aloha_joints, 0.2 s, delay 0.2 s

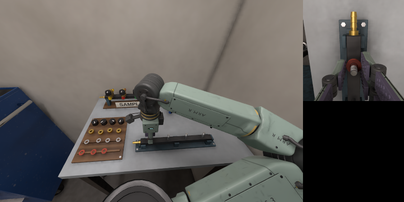R joints 96 103 -59 141 -57 98 -25, 464 -91 68, 0 0 -100, 97 -24 0, 23. Torso joints 586. Base. Camera 237 -26 467, 73 -23 -64, -30 -95 0
[1.683, 1.801, -1.030, 2.466, -1.001, 1.704, -0.443, 0.19, 0.586, 0.000, 0.000, 0.000]

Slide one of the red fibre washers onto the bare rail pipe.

[1.685, 1.788, -1.058, 2.485, -1.030, 1.689, -0.439, 0.17, 0.586, 0.000, 0.000, 0.000]
